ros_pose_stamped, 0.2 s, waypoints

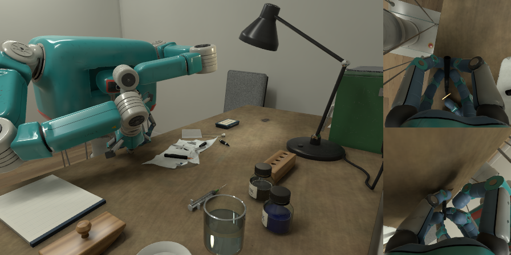R 303 -87 13, -59 31 -74, -66 34 67, 6, tips 0 0 123, 19 0 91, 0 20 91, -19 0 91. L 278 -6 28, -2 26 -96, 52 83 21, 15, tips 0 14 122, 14 0 122, 0 -14 122, -14 0 122. Camera 930 -500 315, -63 72 -31, 75 66 -1
right_pose: {position: {x: 0.3028, y: -0.0873, z: 0.0133}, orientation: {x: 0.485, y: -0.797, z: -0.307, w: 0.186}}
right_gripper: {position: 0.0065}
right_thumb: {thumb_x: 0.0000, thumb_y: -0.0001, thumb_z: 0.1232}
right_index: {index_x: 0.0189, index_y: 0.0000, index_z: 0.0914}
right_middle: {middle_x: 0.0000, middle_y: 0.0198, middle_z: 0.0913}
right_ring: {ring_x: -0.0194, ring_y: 0.0000, ring_z: 0.0907}
left_pose: {position: {x: 0.2781, y: -0.0063, z: 0.0278}, orientation: {x: -0.264, y: -0.955, z: -0.125, w: 0.048}}
left_gripper: {position: 0.0147}
left_thumb: {thumb_x: 0.0000, thumb_y: 0.0141, thumb_z: 0.1219}
left_index: {index_x: 0.0139, index_y: 0.0000, index_z: 0.1219}
left_middle: {middle_x: 0.0000, middle_y: -0.0140, middle_z: 0.1217}
left_ring: {ring_x: -0.0137, ring_y: 0.0000, ring_z: 0.1218}

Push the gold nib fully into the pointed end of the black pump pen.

right_gripper: {position: 0.0067}
right_thumb: {thumb_x: 0.0000, thumb_y: -0.0002, thumb_z: 0.1233}
right_index: {index_x: 0.0189, index_y: 0.0000, index_z: 0.0912}
right_middle: {middle_x: 0.0000, middle_y: 0.0198, middle_z: 0.0914}
right_ring: {ring_x: -0.0190, ring_y: 0.0000, ring_z: 0.0913}
left_pose: {position: {x: 0.2771, y: -0.0050, z: 0.0275}, orientation: {x: -0.265, y: -0.955, z: -0.124, w: 0.047}}
left_gripper: {position: 0.0000}
left_thumb: {thumb_x: 0.0000, thumb_y: 0.0091, thumb_z: 0.1196}
left_index: {index_x: 0.0080, index_y: 0.0000, index_z: 0.1190}
left_middle: {middle_x: -0.0010, middle_y: -0.0071, middle_z: 0.1182}
left_ring: {ring_x: -0.0070, ring_y: 0.0000, ring_z: 0.1188}
